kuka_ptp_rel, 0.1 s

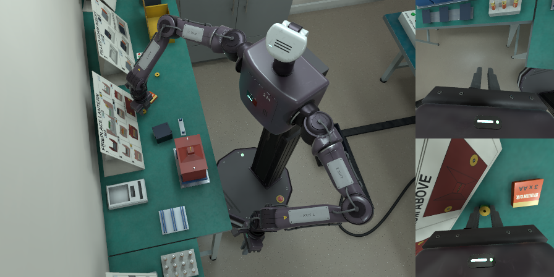R joints 69 67 -116 73 -44 3 -6, 398 -498 17, 0 0 -100, -96 -27 0, 24. L joints 84 76 -113 114 -49 -31 -88, 450 358 156, 37 13 -92, -42 -86 -29, 13. Torso joints 911. Base. Camera 780 498 1748, -28 -35 -89, -80 60 2

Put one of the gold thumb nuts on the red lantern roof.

R: PTP_REL {A1 0.57, A2 0.59, A3 -0.02, A4 0.92, A5 -0.33, A6 -0.54, A7 -0.68}
R: GRIP(0.2)
